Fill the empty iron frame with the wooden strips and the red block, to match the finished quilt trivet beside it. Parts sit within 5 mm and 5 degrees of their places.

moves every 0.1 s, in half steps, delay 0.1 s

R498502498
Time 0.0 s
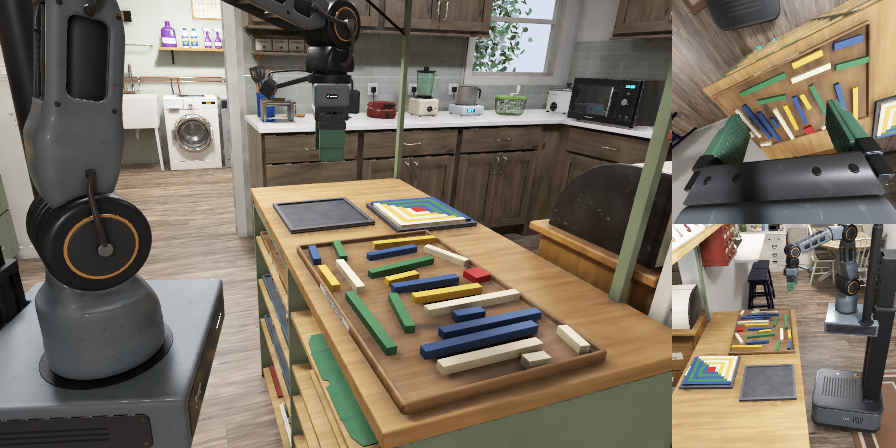C520 R499535436500600500490500599094e432470379

B498500503
B494500512
B488500526
R492500501 B482499539
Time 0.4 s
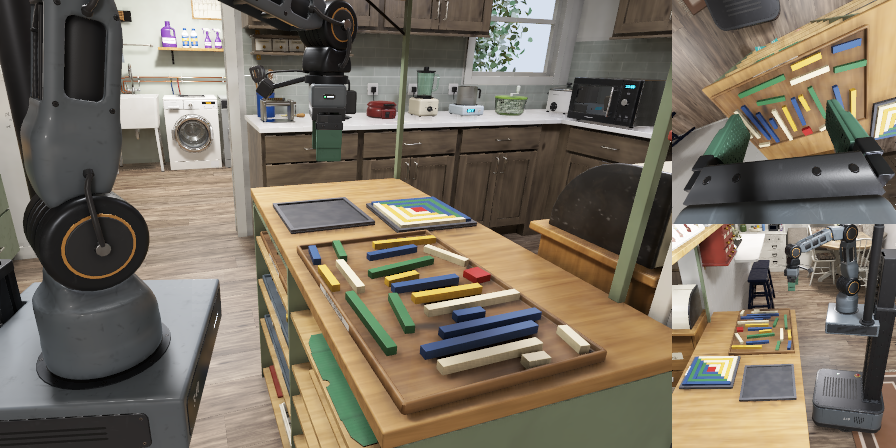C520 R496535437500600500488500599094e430470380

B476499550
B470498563
R490500500 B466498570
B464497572
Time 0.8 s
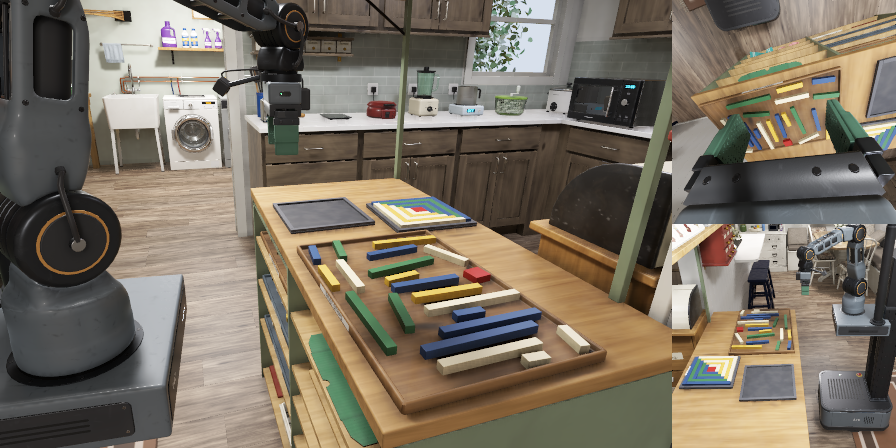C520 R473535449500600500472500596094e420470381

R498502498 B463497575
B463497577
B462497576
B464497573
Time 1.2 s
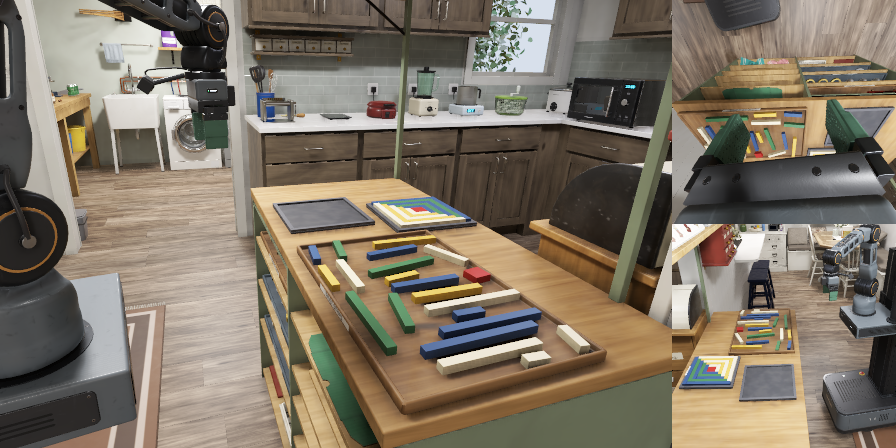C520 R438535458500600500451500587094e401470380

B466498569
B469498563
B470498560
B477499547
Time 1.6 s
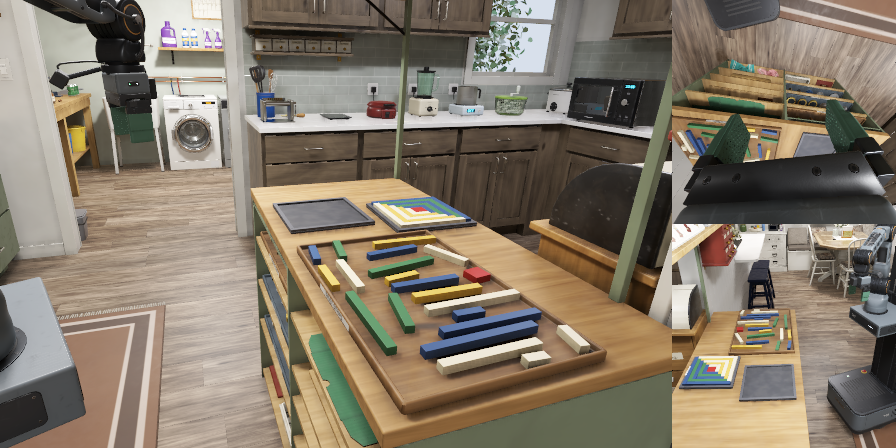C520 R404533457501600501434500576094e386470377

B484499532
B490499520
R501504504 B496500510
R504502499 B505500508
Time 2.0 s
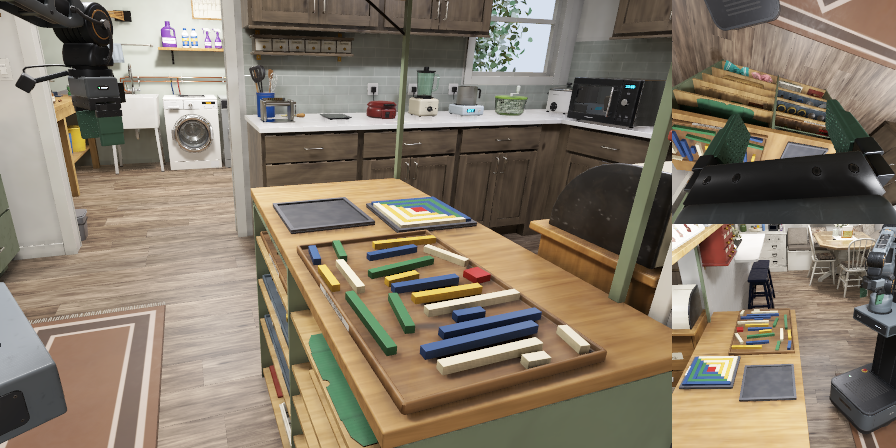C520 R391535457500600500428500569094e378470375

B517500518
R498502502 B530501534
R499504504 B542502550
B551503561
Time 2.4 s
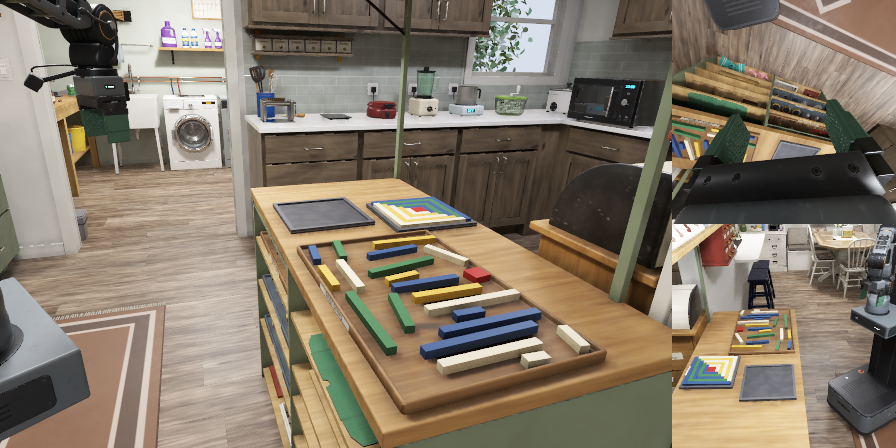C520 R391535465500600500424500564094e382470380

B558503566
R498502500 B563504571
B563504572
B561504569
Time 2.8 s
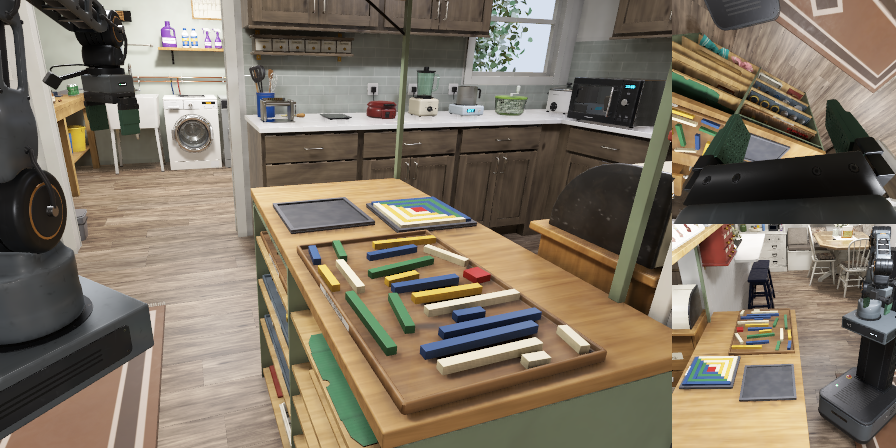C520 R383535488500600500412500548094e391470402

B557503563
B550503556
B540502545
B529501532
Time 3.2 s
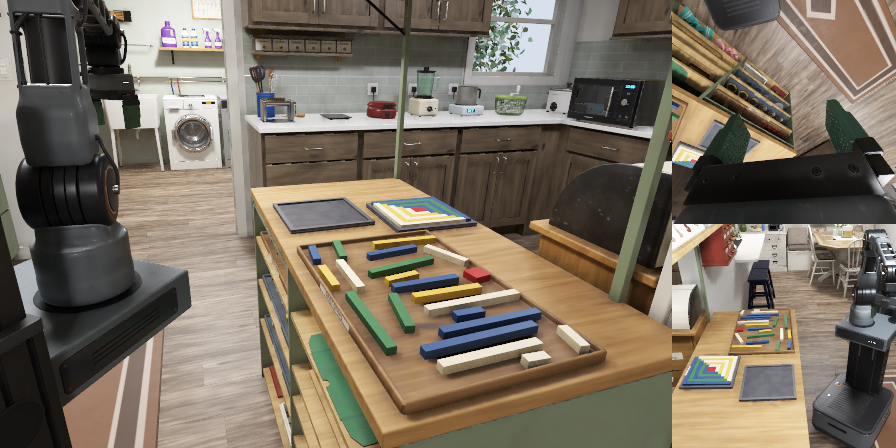C520 R373535507499600500405500531094e396470425

B516501516
R487502494 B505500502
B502500488
R475504498 B502500476
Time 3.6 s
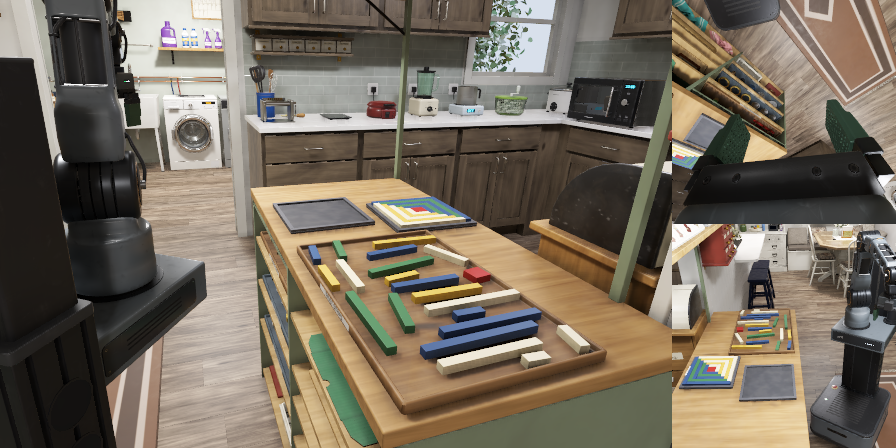C520 R372534512499600500404499527094e396471433

B504500465
B505500458
R517494489 B507500454
B509500446
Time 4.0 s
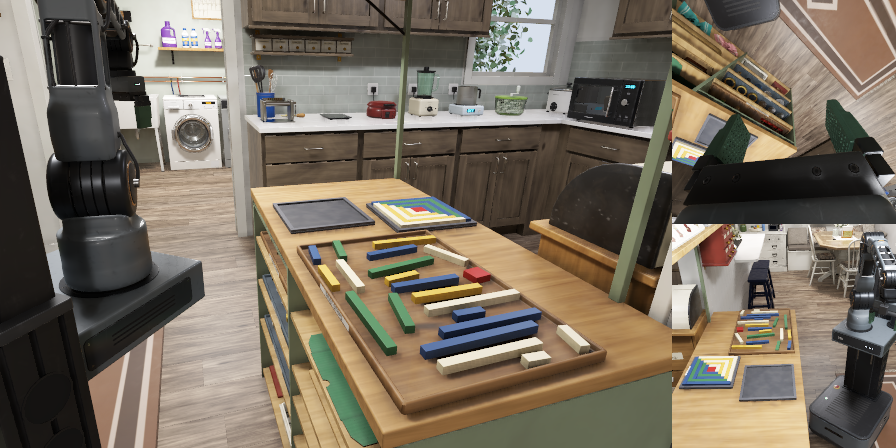C520 R378536518501600499407501536094e399470432

R517496489 B511500436
B512499430
B513499424
B513499421
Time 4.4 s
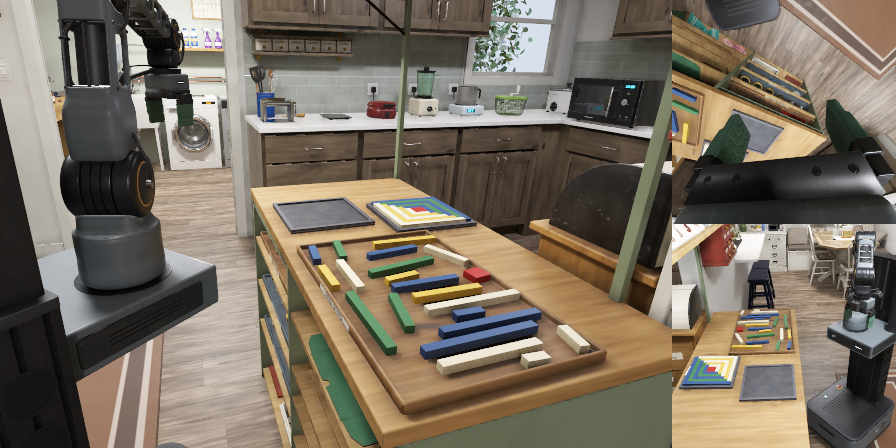C520 R405535521500600500416500554094e406470433

B513499420
R496502499 B513499419
B513499418
B513499420
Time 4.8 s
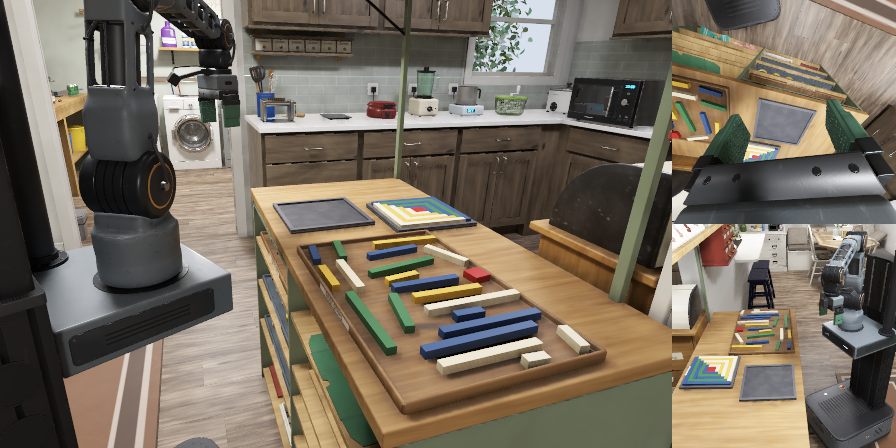C520 R435535521500600500431500573094e415470435

B513499424
B512499429
B510499434
B508499443
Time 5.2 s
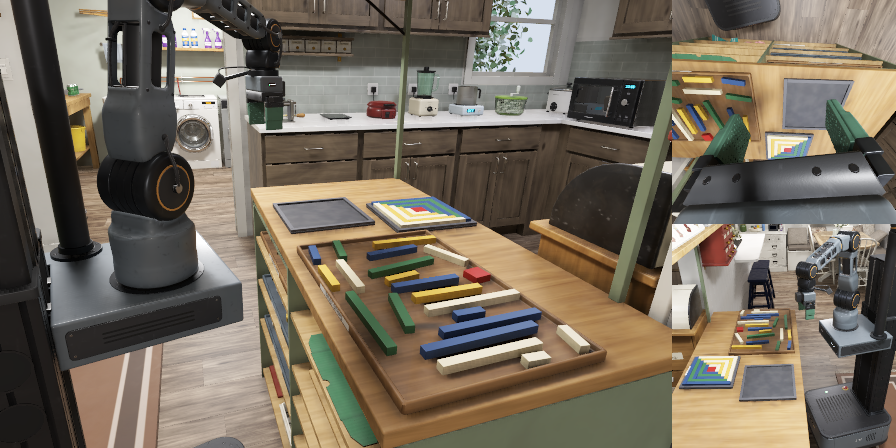C520 R463535514500600500449500586094e424470435

B507499452
B507499458
B506499467
B504499478
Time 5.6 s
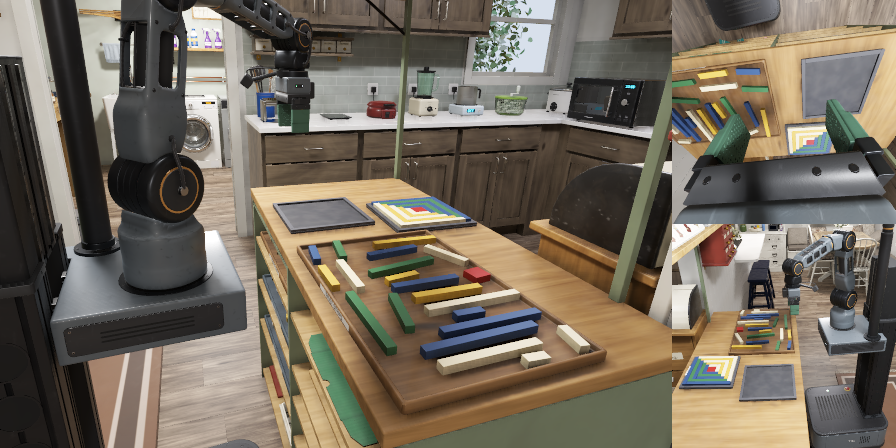C520 R478535507500600500462500592094e429470434

R494500499 B502499488
R494500501
hold
hold
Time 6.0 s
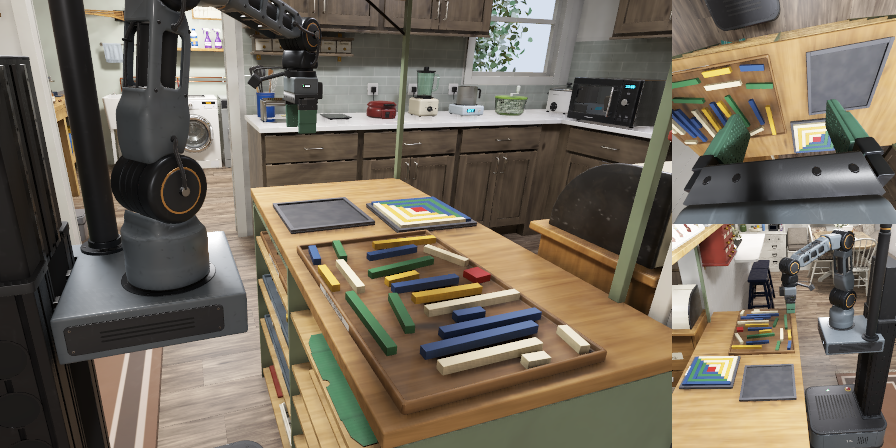C520 R481535505500600500465500594094e431470434

hold
R508510485500500500460 B500500500
R520518471500500500460
R533528452500500500460
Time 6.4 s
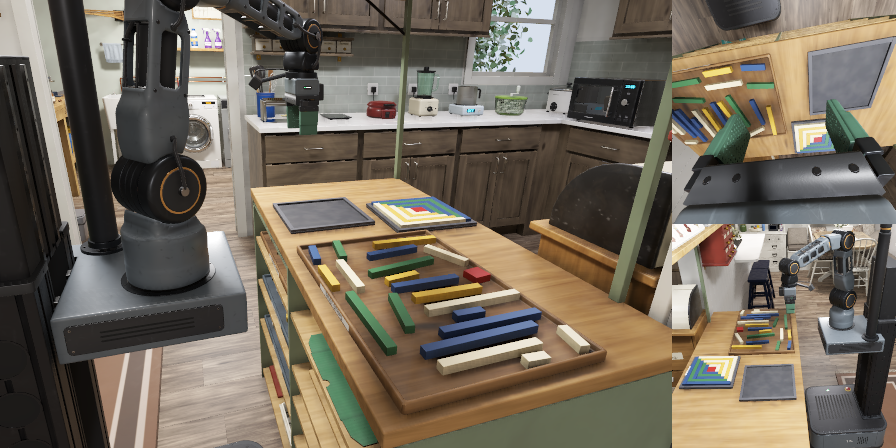C520 R483536504500600500465500594093e431470433

R543536438500500500460
R551542429500500500460
R555544426500500498460
R555544424500500498461
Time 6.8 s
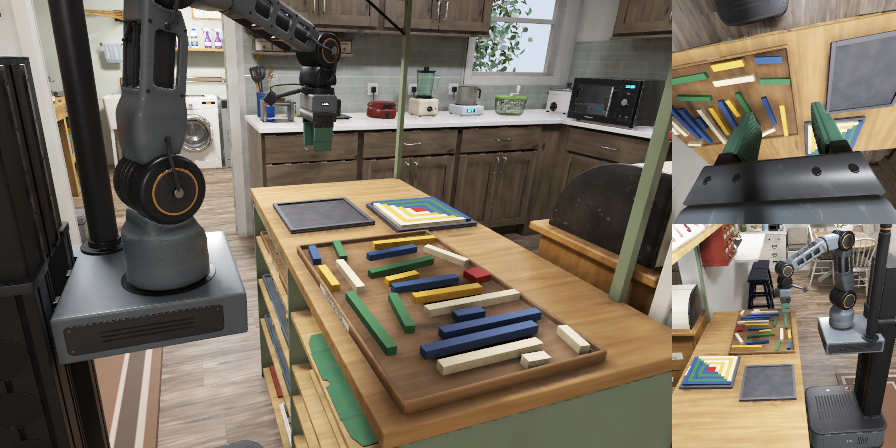C520 R493544490499600500465499593057e431470431

R556544422
R558546422
R557546424
R557546424
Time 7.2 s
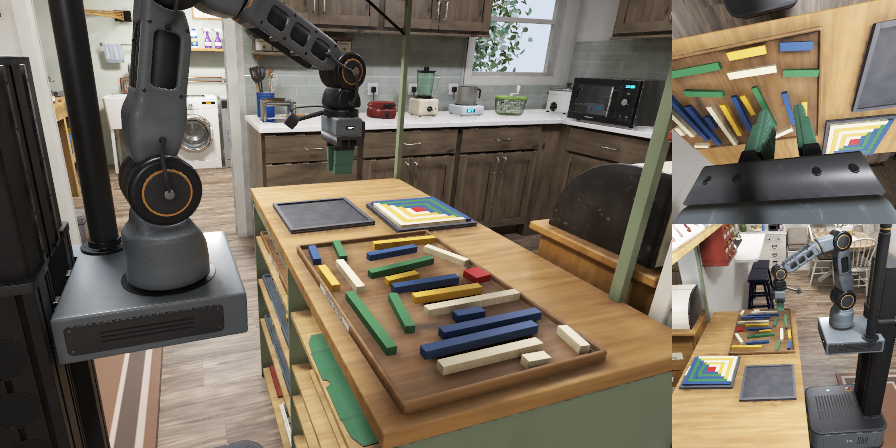C520 R506553474500600501464499593023e434470431

R557544424
R559546424
R559546424
R557546424
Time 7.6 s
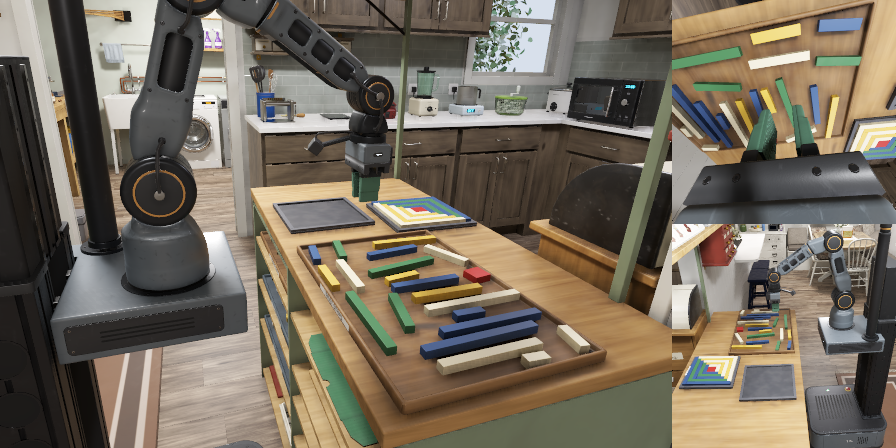C520 R518563458499600501465499593023e442471432

R558546422
R559544424
R559544424
R559546424
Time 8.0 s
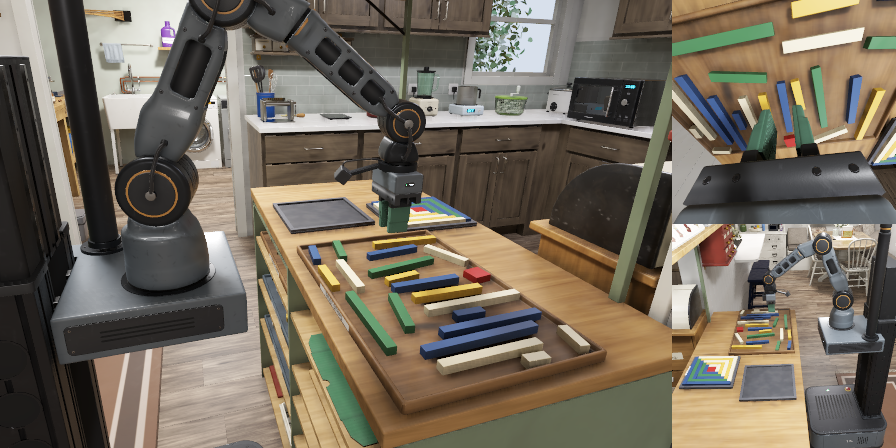C520 R531572442499600501465499593023e455475430

R559546424
R559546424
R559546424
R559548424
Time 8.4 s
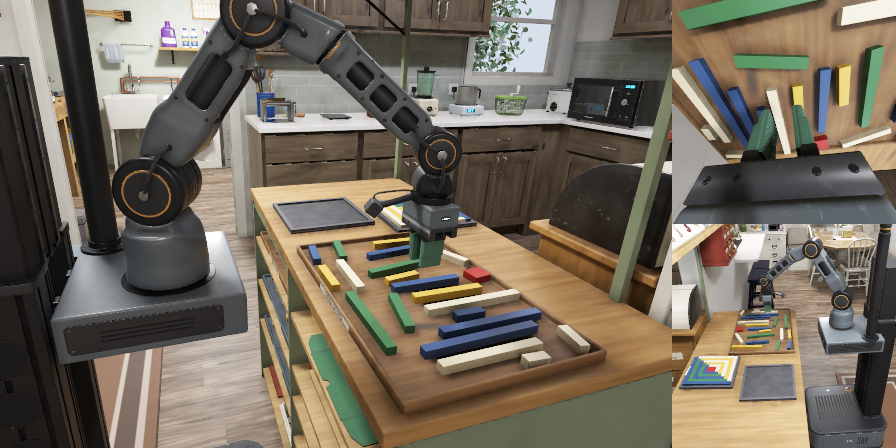C520 R544582426499600501465499593023e468482425

R559546424
R555544426
R552542433
R542536445
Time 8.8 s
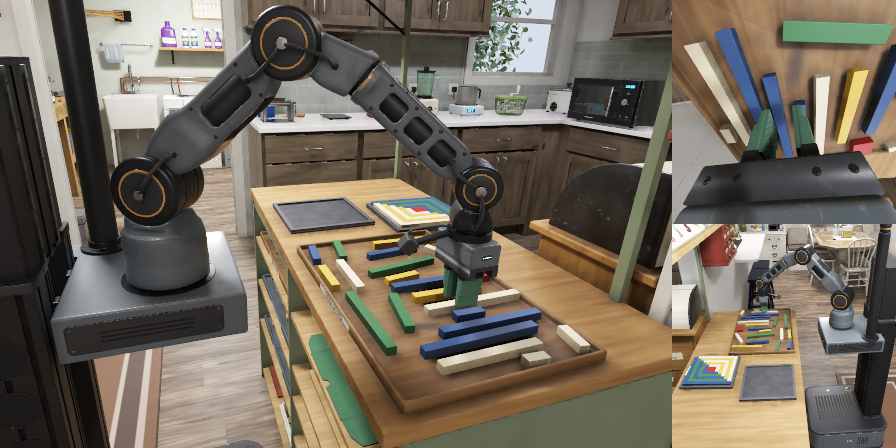C520 R556591410500600500465499594023e481493418

R532526458
R517514477
R505506491
hold
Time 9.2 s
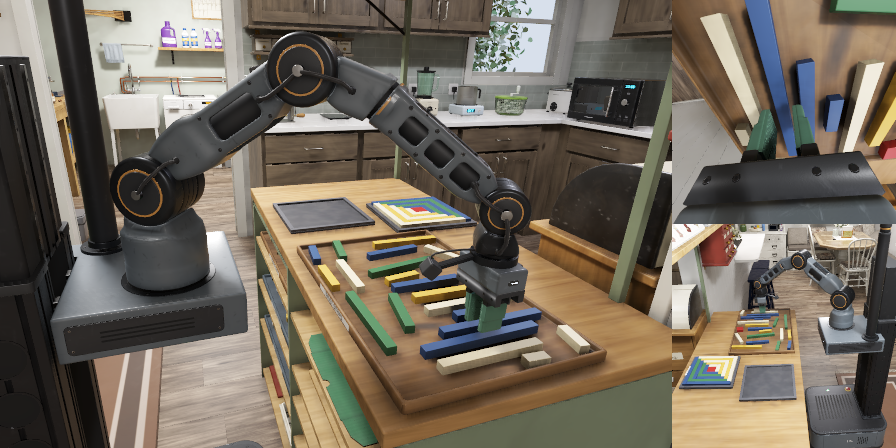C520 R562596402500600500465500594023e487501414

R498500498
R498500498500500500500
hold
R496504501
R498522500
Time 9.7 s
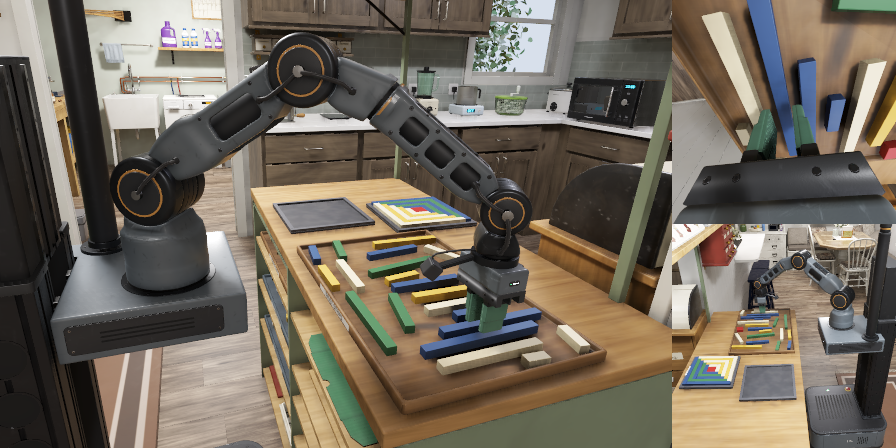C520 R562596402500600500465500594023e487501414

R500540498
R500534498
R498514498
hold
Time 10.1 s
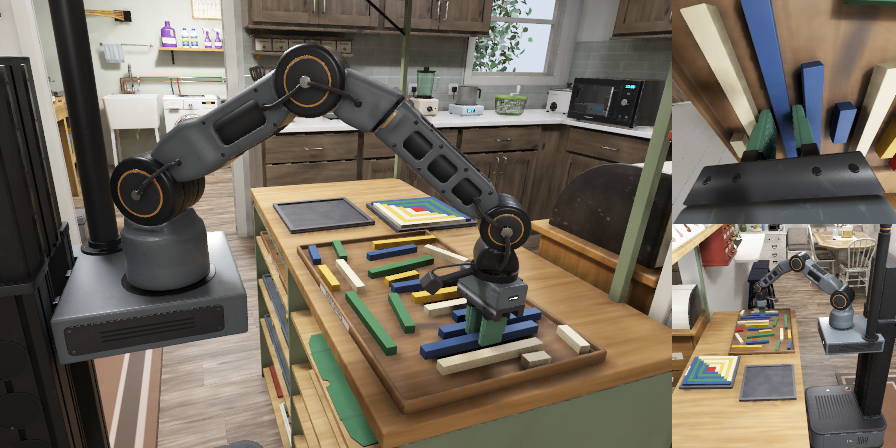C520 R563602402500600500465500594023e489504413

R496502499498500500477
hold
R496502501500500500500
R496500501
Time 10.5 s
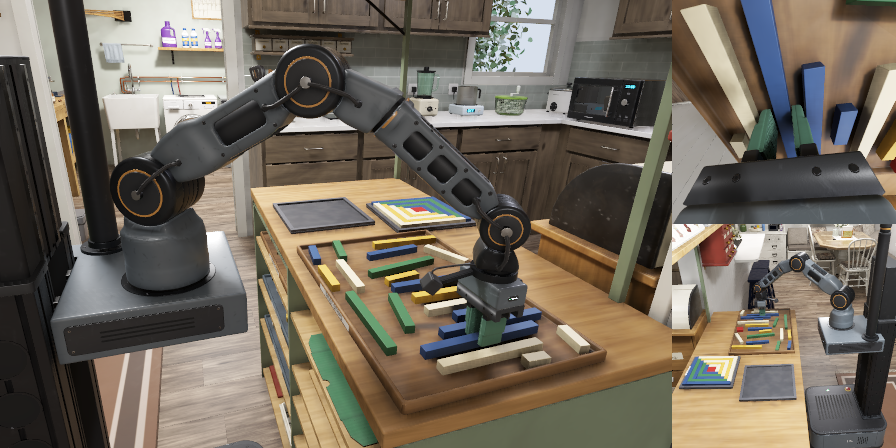C520 R563602402499600499465501594018e490504413

hold
hold
R496498501
R494482501
R491464506500498500500
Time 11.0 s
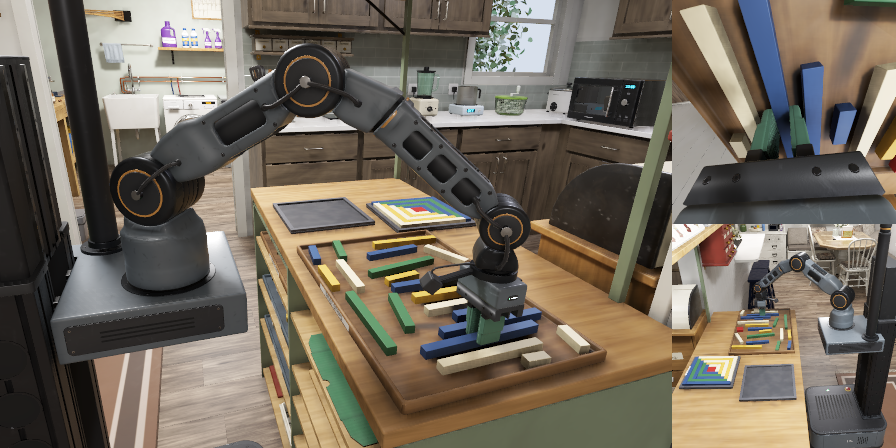C520 R563601402499600499465500594016e489504413

R480456526500490500500
R467460548500482500500
R453472570500478500500
R443482584502476500500
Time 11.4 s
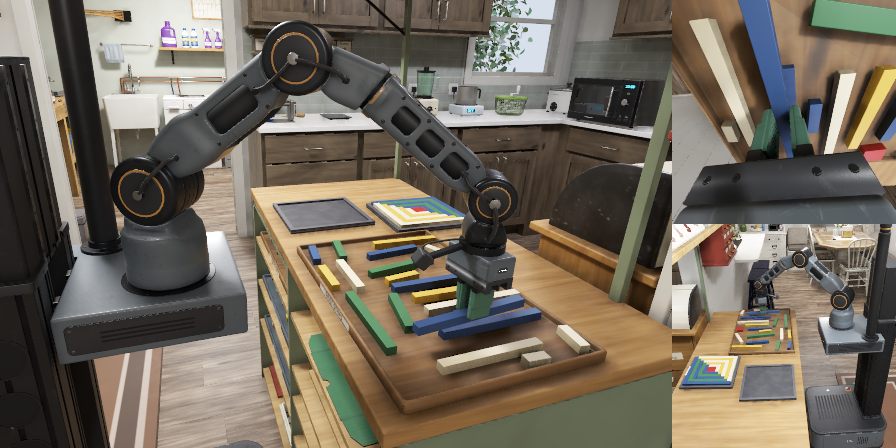C520 R558593409500600499456501590016e485497416

R438492591502476500500
R438498591500474502500
R438502591500474502500
R438502591500476500500
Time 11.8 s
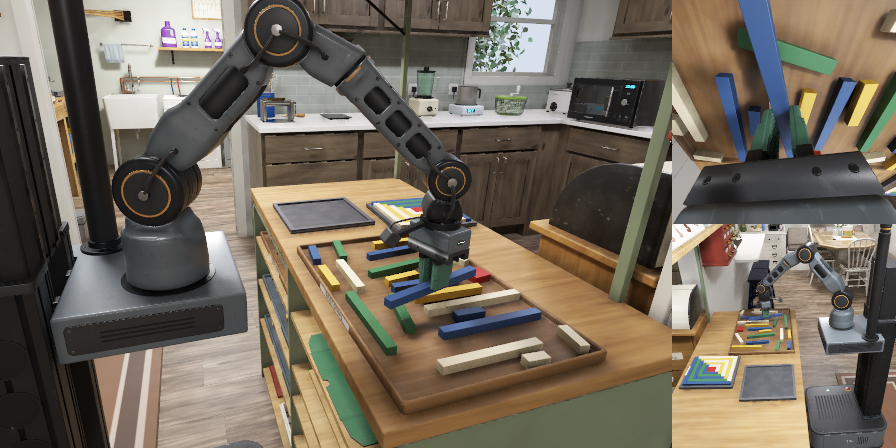C520 R546591429500600499440500580016e476488425

R438500591500476500500
R439500589502474500500
R439500589502474502500
R438500591500476502500
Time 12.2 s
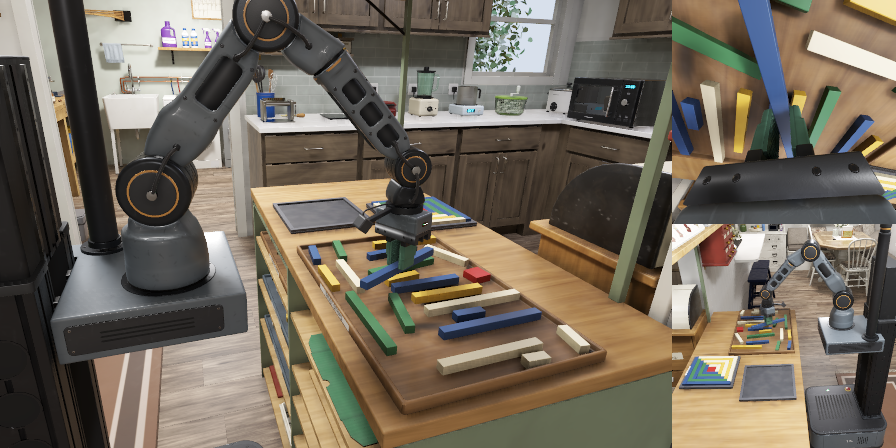C520 R533591449500600499426501568016e469483434

R438502591500476500500
R438502593502474500500
R440500591502474500500
R440500591500476500500
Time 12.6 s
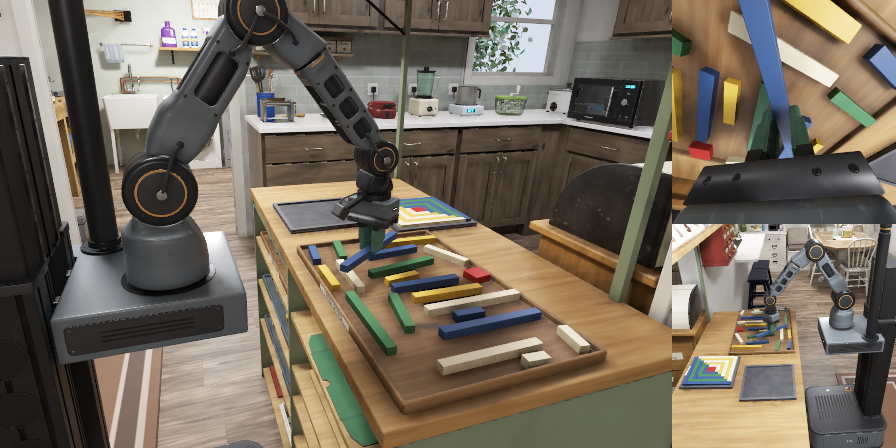C520 R520591469500600499415500553016e463481441

R440502591500476502500
R440502591500474502500
R438500593502474500500
R438500593502476500500
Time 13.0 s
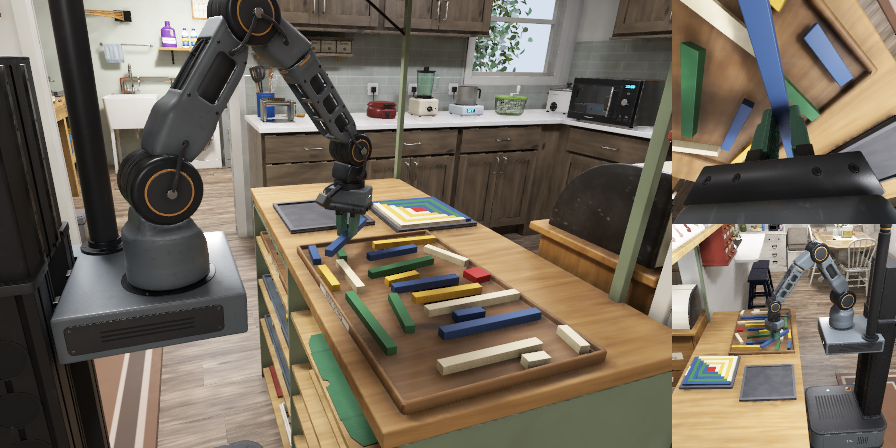C520 R508591489500600499407500536016e458480449

R440502593500476500500
R442502590500474502500
R440502591502474502500
R438500593502476500500
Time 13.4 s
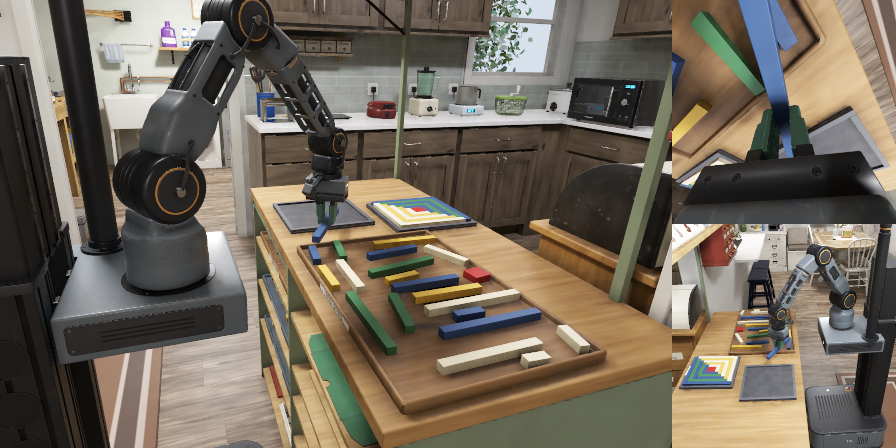C520 R495591508500600499402500518016e453482458

R438500593500476500500
R438502593500474500500
R440502593502474500500
R440502593502474502500
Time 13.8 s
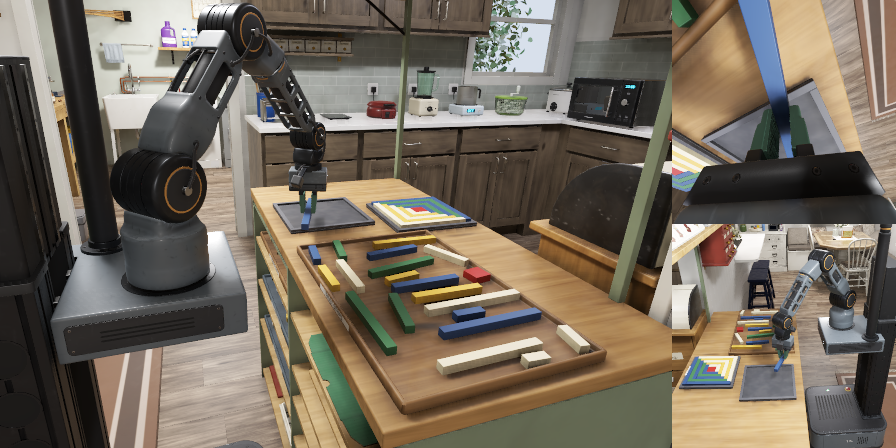C520 R483591529500600499400500499016e449486468

R441502588500476502500
R446506580500476500500
R454510566502474500500
R467516548502476500500
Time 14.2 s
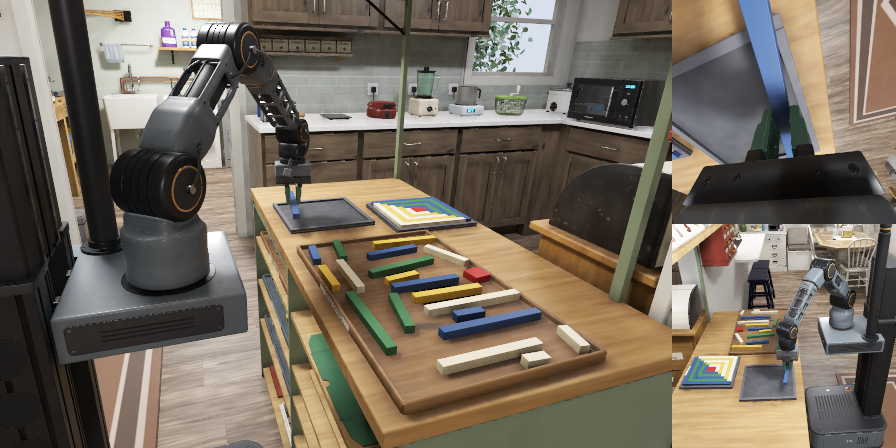C520 R471592547500600499402500480016e445493478

R482518527500480500500
R491516509500484500500
R496508501502490500500
R498504498
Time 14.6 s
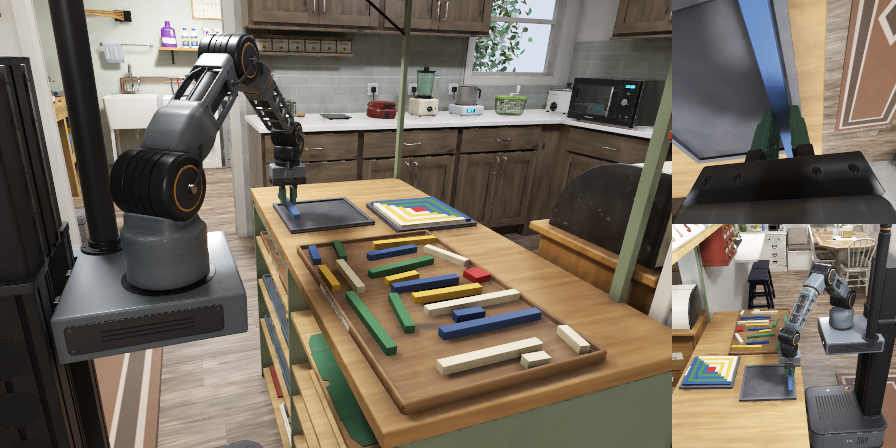C520 R468595552500600499406500467016e443498483

hold
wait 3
R495500497
hold
R495502497
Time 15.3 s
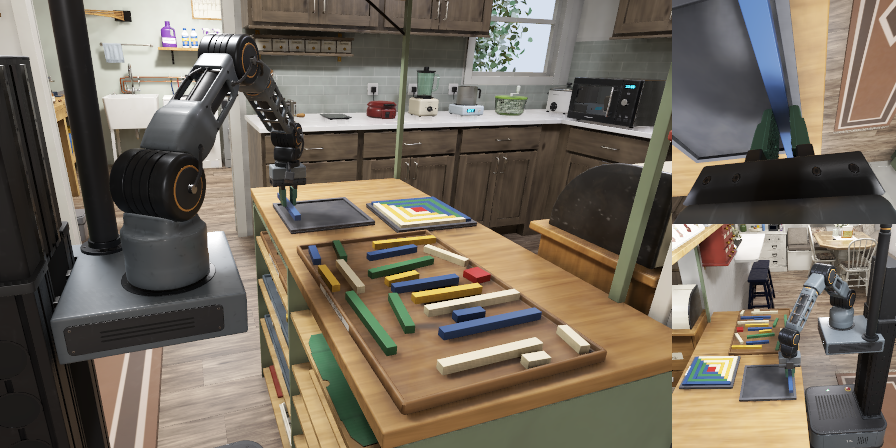C520 R468595552500600500406500466016e443498483

hold
hold
hold
R500508500502500500500
R502514502504500501500
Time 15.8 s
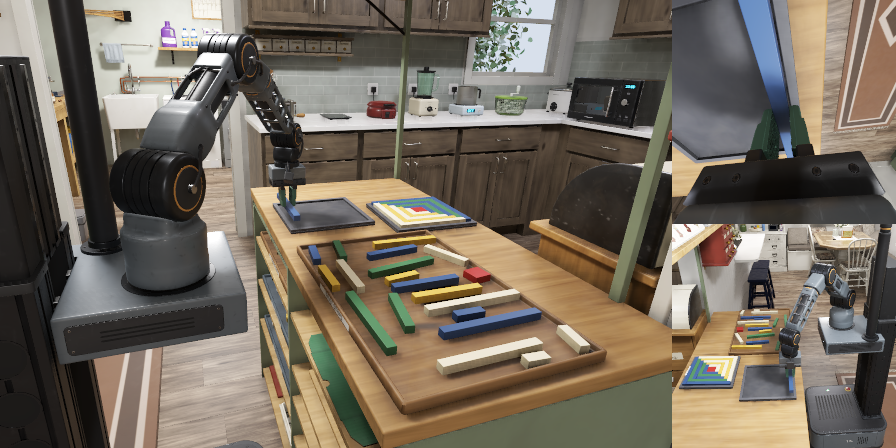C520 R468596552500600500406500466016e443498483

R500516500
R498514498502500500500
R498514498
R497514496
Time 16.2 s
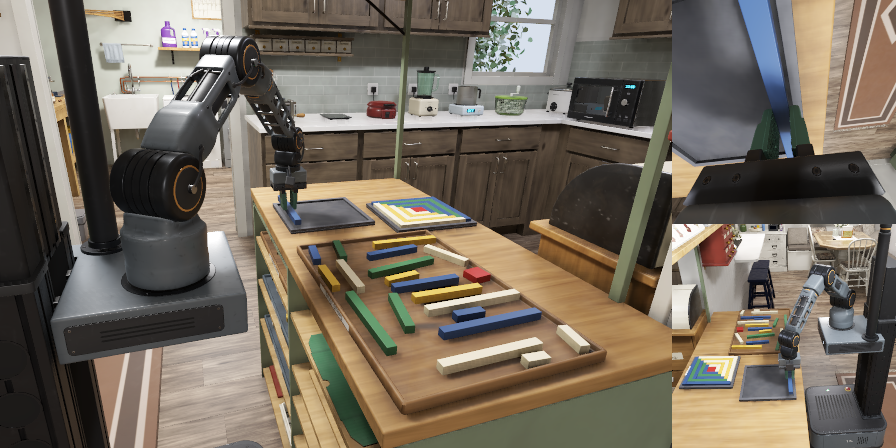C520 R468598553499600502406500466016e444499484

R494510491
R492506485
R494504491
R495508495496500499510
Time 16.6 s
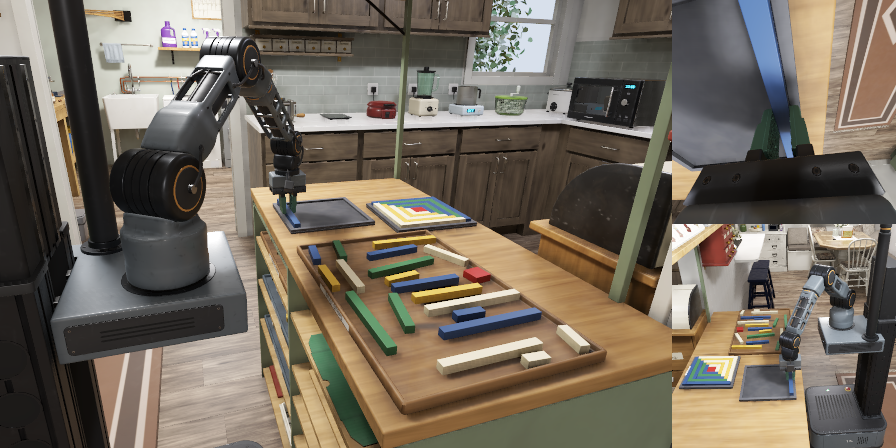C520 R468600551500600502406501466016e444499484

R495510497494500499506
R495510497496500499509
R495508497
R498504498
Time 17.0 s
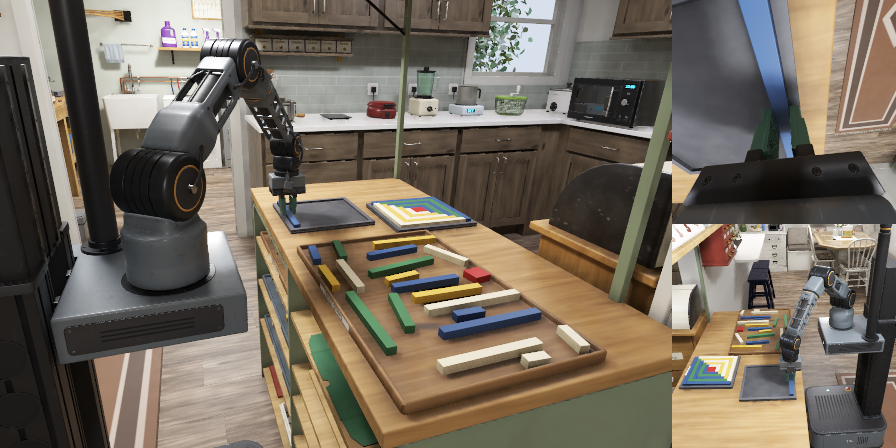C520 R468602551501600500406501467021e444500485

hold
hold
hold
R504484487
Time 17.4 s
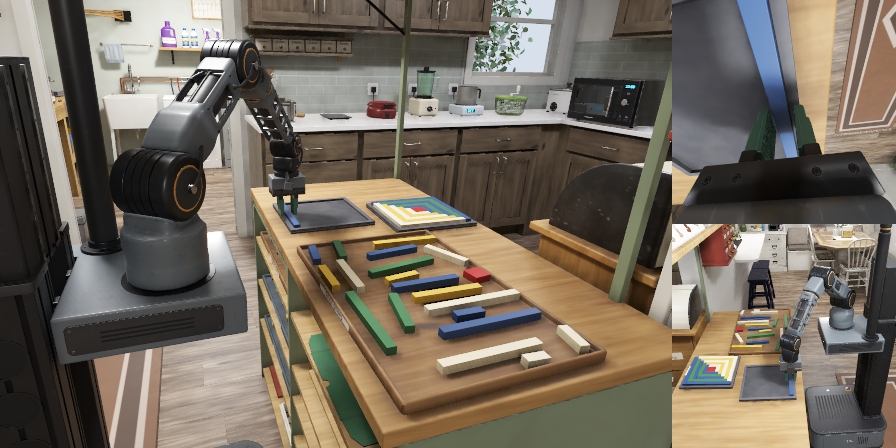C520 R468602551501600500406501466025e444500485

R514466473500502500500
R533460452500510500500
R548466434500520500500
R558476420500524500500
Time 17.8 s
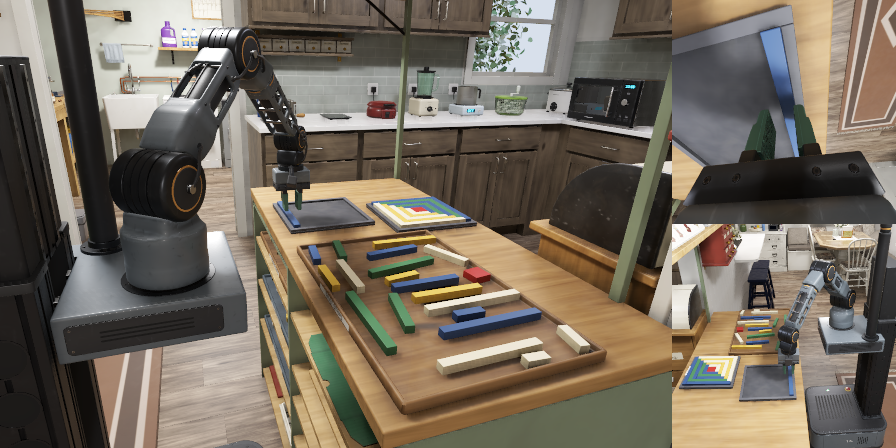C520 R473596544501600500404501471025e445495480

R561484413500526500500
R565492411498528500500
R565498411498528500500
R565500411500526500500
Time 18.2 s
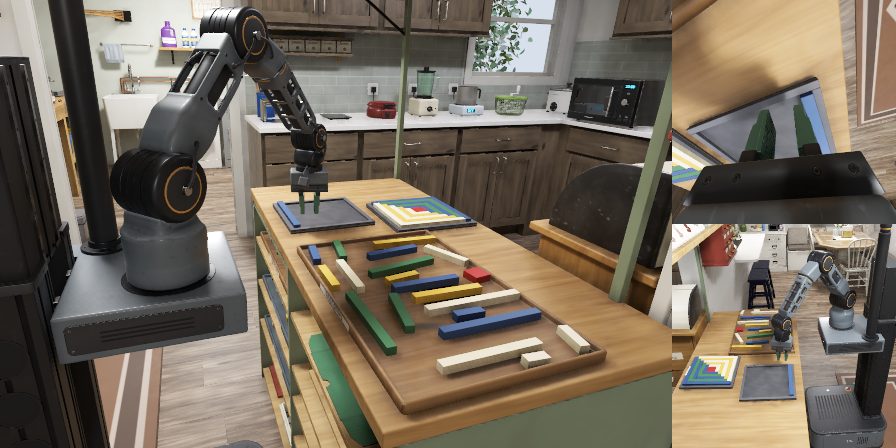C520 R487592526500600500400500491025e450487469

R563502411500526498500
R563502411500528498500
R563500413498528500500
R565500411498526500500
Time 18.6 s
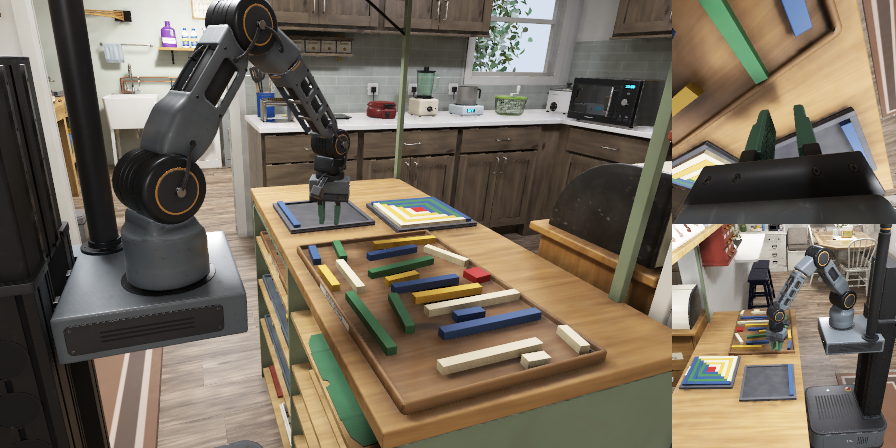C520 R501593507500600500401500511025e455484460

R563500413500526498500
R563502413500526498500
R565502411498528500500
R565502413498528500500
